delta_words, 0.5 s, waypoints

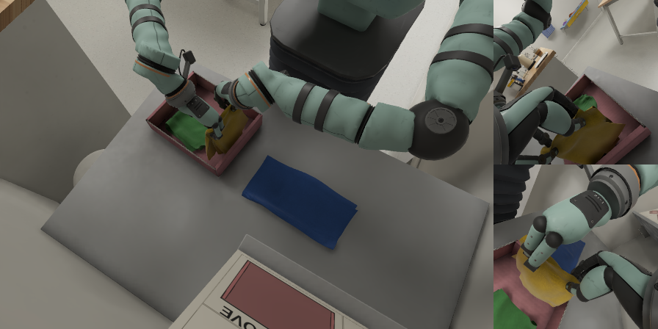R -102 659 347, 1 100 0, 78 -1 -62, 0, tips 14 35 102, 19 47 104, 3 48 104. L -57 659 408, 0 100 0, 81 0 -59, 0, tips 13 -35 103, 17 -47 105, 3 -47 104. Base. Camera 1598, -3 93 36, 100 3 0

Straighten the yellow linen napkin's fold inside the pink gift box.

R left 5 down 21 away 4 tipaway 0t501512495i499491496m500497499 L left 6 down 21 away 4 tipaway 0t502487495i500511496m501504498 B500500500
